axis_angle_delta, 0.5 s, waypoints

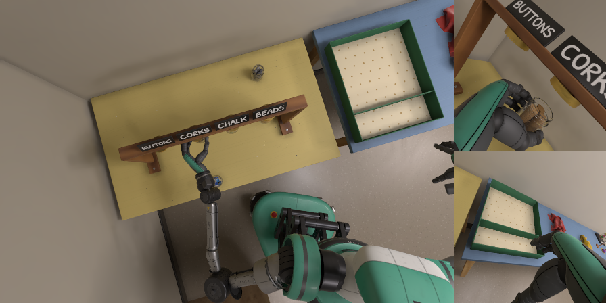R 445 -220 353, 0 0 -100, 100 0 0, 96, tips 15 -12 123, 21 106 124, 4 106 125, -13 107 122, -28 104 102. L 431 596 248, 98 -13 -17, -13 -99 -1, 48, tips 15 -17 124, 21 -80 125, 4 -80 126, -13 -79 122, -27 -77 109. Base. Camera 327 463 1247, 7 2 -100, 14 -99 -1

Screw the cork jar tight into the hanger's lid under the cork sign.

right position: 0.0 0.0 0.0
left position: -0.4 -0.1 3.2; rotation: 0.20 0.98 0.00 1.4; gripper: 3.4; thumb: 0.1 -2.5 -0.6; index: 0.0 1.5 -0.2; middle: 0.0 0.9 -0.2; ring: 0.0 0.3 -0.1; little: 0.0 0.0 0.0
base: 0.0 0.0 0.0
